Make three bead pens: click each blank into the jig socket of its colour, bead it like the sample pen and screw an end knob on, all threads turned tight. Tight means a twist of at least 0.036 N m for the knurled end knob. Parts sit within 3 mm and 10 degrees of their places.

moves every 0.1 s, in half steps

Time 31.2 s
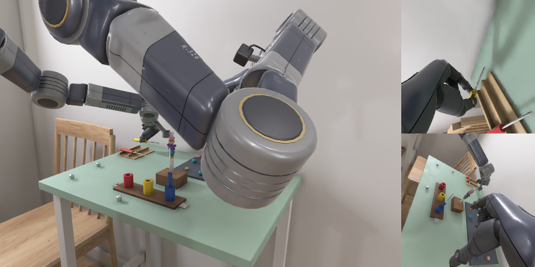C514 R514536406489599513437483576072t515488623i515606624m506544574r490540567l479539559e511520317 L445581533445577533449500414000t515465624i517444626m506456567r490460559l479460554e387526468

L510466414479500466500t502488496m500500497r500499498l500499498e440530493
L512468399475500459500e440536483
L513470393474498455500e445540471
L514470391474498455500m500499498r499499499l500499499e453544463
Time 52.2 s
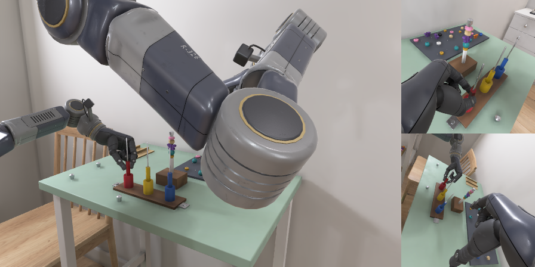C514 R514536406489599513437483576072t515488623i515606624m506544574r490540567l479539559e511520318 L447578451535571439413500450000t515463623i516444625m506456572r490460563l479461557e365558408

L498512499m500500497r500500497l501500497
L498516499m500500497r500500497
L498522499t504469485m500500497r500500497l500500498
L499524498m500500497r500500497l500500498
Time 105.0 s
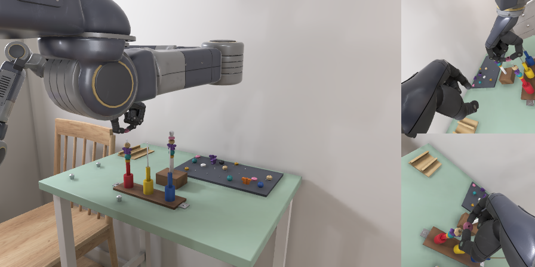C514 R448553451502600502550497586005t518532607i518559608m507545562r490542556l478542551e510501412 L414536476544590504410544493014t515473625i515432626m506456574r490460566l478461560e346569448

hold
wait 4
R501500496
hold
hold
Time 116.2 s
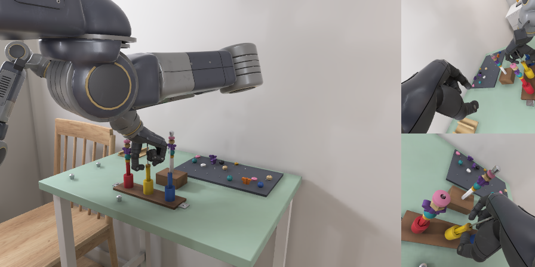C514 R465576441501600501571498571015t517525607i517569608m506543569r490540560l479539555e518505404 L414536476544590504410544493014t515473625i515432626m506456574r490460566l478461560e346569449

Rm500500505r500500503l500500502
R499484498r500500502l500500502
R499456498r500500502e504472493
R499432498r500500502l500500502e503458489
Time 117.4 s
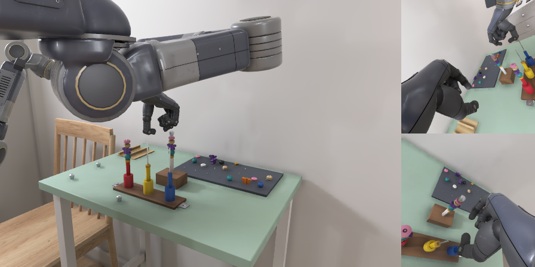C514 R474553445501600501567499574016t517525607i517569608m506544575r490540566l478539560e526493389 L414536476544590504410544493014t515473625i515432626m506456574r490460566l478461560e346569448

R589558530500488500500
R591564531502488499500
R594566533502486499500e521536439
R594568533502486499500e517534446
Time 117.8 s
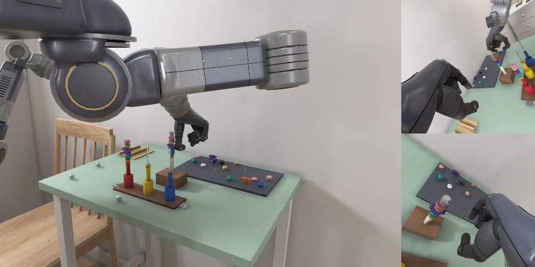C514 R494566452501600501560499580016t517525607i517569608m506544575r490540566l478539560e532500374 L414536475544590504410544492014t515473625i515432626m506456574r490460566l478461560e346569448

R592566533502488499500e511534462
R591566531502488499500e507536471
R591568531502488499500e504536482
R582562530502490499500e500532494
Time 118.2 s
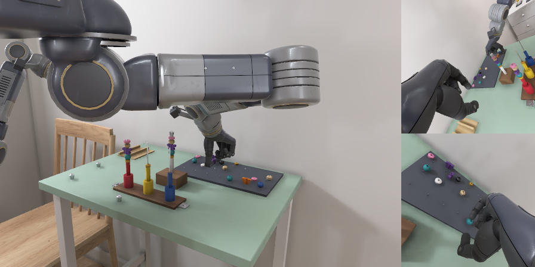C514 R514581459500600501552499585016t517525607i517569608m506544575r490540566l478539560e534507367 L414536475544590504410544493014t515473625i515432626m506456574r490460566l478461560e346569448

R567550526502492499500
R544532517501494498500
R518514506
hold
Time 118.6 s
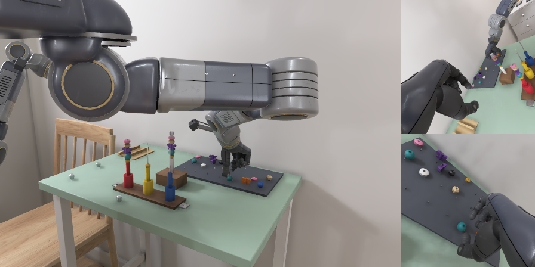C514 R525588463501600501548498588016t517525607i517569608m506544575r490540566l478539560e534511368 L414536475544590504410544493014t515473625i515432626m506456574r490460566l478461560e346569448

hold
hold
hold
hold
R498500501
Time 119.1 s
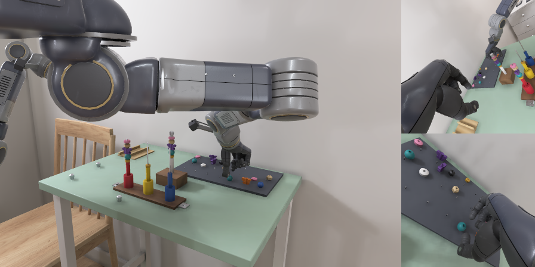C514 R525588463501600502548498588016t517525607i517569608m506544575r490540566l478539560e534511367 L414536475544590504410544493014t515473625i515432626m506456574r490460566l478461560e346569448

hold
R498498501
hold
hold
R501512502
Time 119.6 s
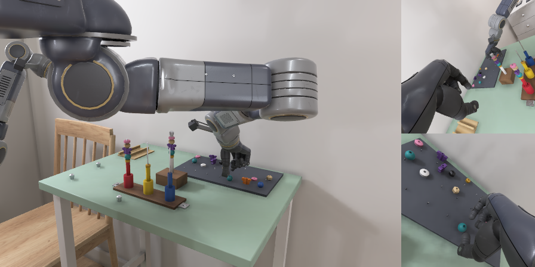C514 R524588463501600502548498588016t517525607i517569608m506544575r490540566l478539560e534511368 L414536475544590504410544493014t515473625i515432626m506456574r490460566l478461560e346569448

R501526504
R501528502
R500524500
hold
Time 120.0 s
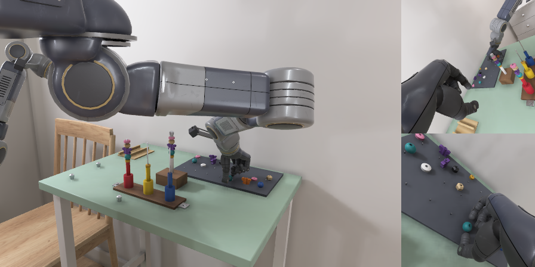C514 R525594464501600502548498588016t517525607i517569608m506544575r490540566l478539560e533516369 L414536475544590504410544493014t515473625i515432626m506456574r490460566l478461560e346569448

R499502498
R499500498501498502500
hold
R499498498500500500500
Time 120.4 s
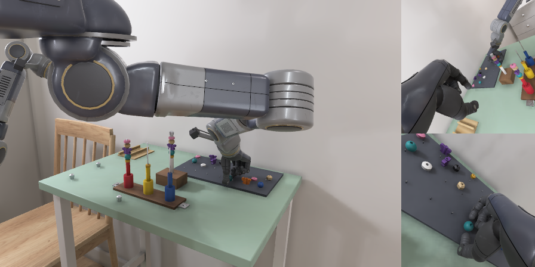C514 R525595464500600502548498588016t517525607i517569608m506544575r490540566l478539560e533516369 L414536475544590504410544493014t515473625i515432626m506456574r490460566l478461560e346569448

hold
hold
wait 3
R500498500
hold
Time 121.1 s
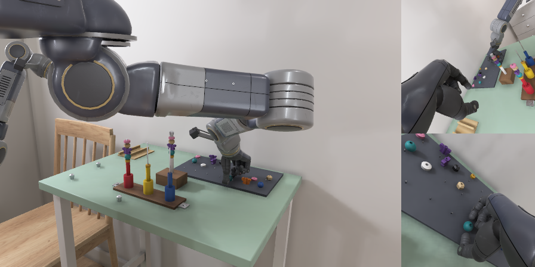C514 R525595464501600502548498588016t517525607i517569608m506544575r490540566l478539560e533516369 L414536475544590504410544493014t515473625i515432626m506456574r490460566l478461560e346569448

R499498498
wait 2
Rt501505500i500495500
hold
Ri501495500
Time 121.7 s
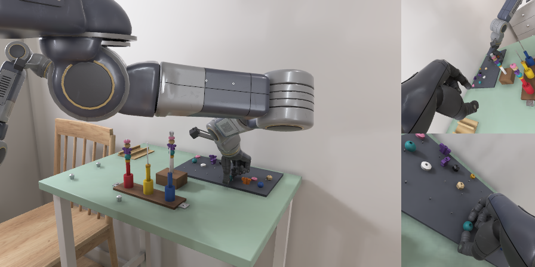C514 R525595464501600502548498588010t518529607i517565608m506544575r490540566l478539560e533516369 L414536475544590504410544493014t515473625i515432626m506456574r490460566l478461560e346569448

Ri501495500
Rt500501500i501495500
Rt500502500i500495500
Rt500503500i500495500
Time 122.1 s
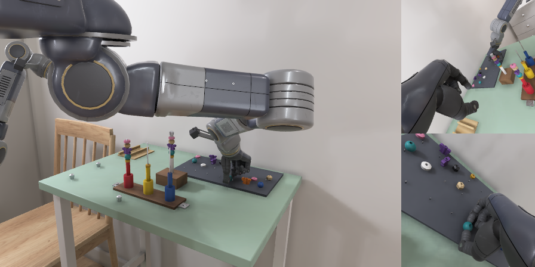C514 R525595464501600502548498588006t518531607i518560608m506544575r490540566l478539560e533516369 L414536475544590504410544493014t515473625i515432626m506456574r490460566l478461560e346569448

Rt500500499i500498499
Rt500502498i501497497m500500498r500500498l501500498
Rt500505497i501495496m500500497r500500497
R498488499m500500497r500500497l501501497e501488504
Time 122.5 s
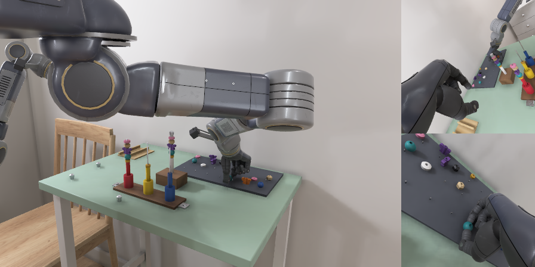C514 R525595464501600502548498588005t518532606i518559607m506544573r490540564l479539558e533516369 L414536475544590504410544493014t515473625i515432626m506456574r490460566l478461560e346569448

R497468497t501506498i501494498m500500497r500500497e502476499
R486450493m500500497r500500497l501500498e503468495
R467438486i501493497m500500497r500500497l500500498e503462495
R449430479m500500497r500500497l500500498e500460494
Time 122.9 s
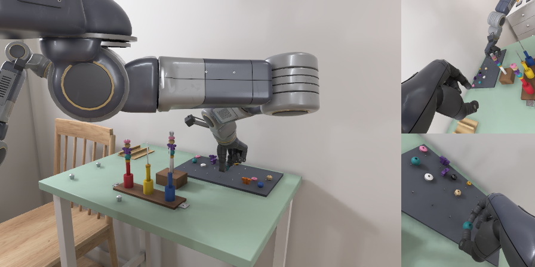C514 R520583462501600502548498588004t518533606i518559608m506544568r490540560l479540555e534509368 L414536475544590504410544492014t515473625i515432626m506456574r490460566l478461560e346569448

R437418473500502500500e500452492
R428414472m500500497r500501497l500501498e497446497
R424414471e493446506
R419422468m500500497l500501498e492452508
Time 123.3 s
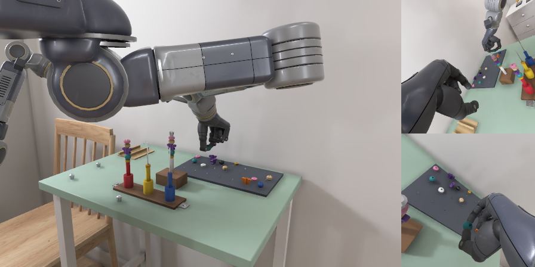C514 R505565456501600502549498587004t518533606i518559608m507544565r490541557l479541552e533498366 L414535475544590504410544493014t515473625i515432626m506456574r490460566l478461560e346569448

R412430466e496486516
R405444461498502501500m500501498r499501499l500501499e497498528
R400456460e490484546
R396470459e483474560
